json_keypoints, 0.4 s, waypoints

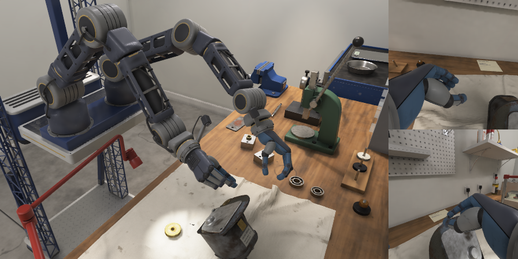R 886 -174 207, 80 29 -52, 48 -83 28, 0, tips 13 31 104, 13 49 105, 6 38 52, -8 36 47. L 946 -48 173, 18 -76 -63, -91 -37 19, 26, tips 13 -20 105, 17 -59 105, 3 -59 105, -10 -60 102. Camera 1123 -674 704, -48 70 -54, 83 56 -1
{"right": {"points": [789.1, -208.7, 269.2, 880.8, -165.3, 204.3, 890.4, -181.9, 209.9], "thumb": [12.8, 31.4, 104.2], "index": [13.2, 49.1, 105.3], "middle": [5.7, 38.0, 52.5], "ring": [-8.3, 35.8, 46.5]}, "left": {"points": [924.5, 42.9, 248.4, 924.6, -56.4, 177.2, 966.8, -39.3, 168.5], "thumb": [12.5, -19.9, 104.7], "index": [17.4, -58.7, 105.1], "middle": [3.2, -59.0, 105.0], "ring": [-10.4, -59.5, 102.2]}}

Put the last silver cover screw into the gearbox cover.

{"right": {"points": [794.8, -238.4, 262.8, 884.6, -221.5, 184.3, 892.6, -238.3, 192.5], "thumb": [14.8, 40.4, 101.2], "index": [15.2, 38.2, 101.3], "middle": [5.7, 38.0, 52.3]}, "left": {"points": [934.1, 19.9, 227.1, 921.5, -91.1, 177.6, 960.6, -76.3, 156.6], "thumb": [12.6, -19.6, 104.8], "index": [17.9, -58.3, 105.5], "middle": [3.2, -58.5, 105.5], "ring": [-10.4, -59.7, 102.2]}}
